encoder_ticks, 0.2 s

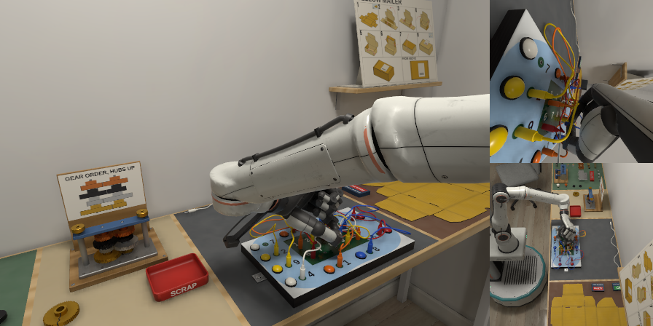R joints -13 7 110 -96 105 19, 493 -137 62, -51 -65 -56, 77 -64 4, 0, tips 24 54 155, 27 78 157, 10 62 94, -14 59 84, -30 57 76. Torso joints 296. Base. Camera 90 313 419, 84 -44 -31, -48 -88 -3
1899,2126,3297,953,3242,2264,0,24,54,155,27,78,157,10,62,94,-14,59,84,-30,57,76,296,0,0,2048

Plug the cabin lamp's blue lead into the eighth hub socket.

1895,2148,3295,930,3266,2254,0,24,57,154,27,74,155,10,62,94,-14,59,84,-30,57,76,296,0,0,2048
